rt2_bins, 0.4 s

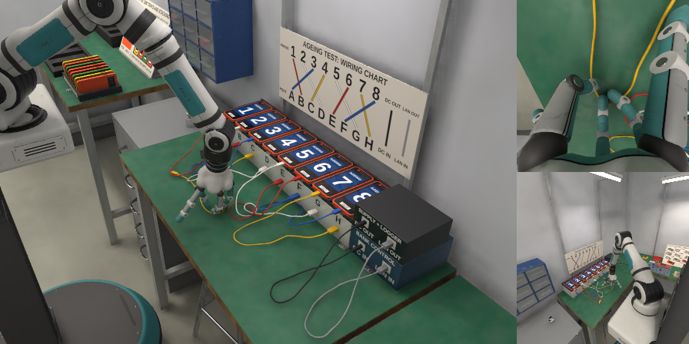R 469 -259 16, -8 16 -98, 47 -87 -17, 16, tips 0 -17 147, 109 -35 133, 10 12 146, -9 12 146, -109 -36 133. Base. Camera 35 -1236 861, 43 71 -57, 85 -52 -1

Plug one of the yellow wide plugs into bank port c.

0 112 104 128 128 128 128 222 128 128 128 128 128 128 128 129 128 127 129 128 128 128 128 128 128 128
